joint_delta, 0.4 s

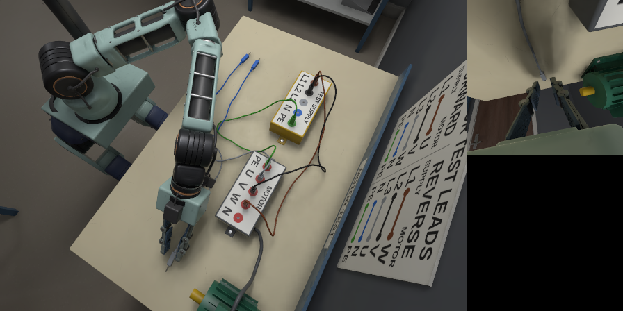R joints -53 81 -94 117 -118 -49 27, 477 -229 52, 8 -70 -71, 99 11 0, 28. Torso joints 233. Base. Camera 631 -142 700, -21 28 -94, 86 50 -5

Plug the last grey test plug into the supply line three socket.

R517503537510536540476500 B500500500
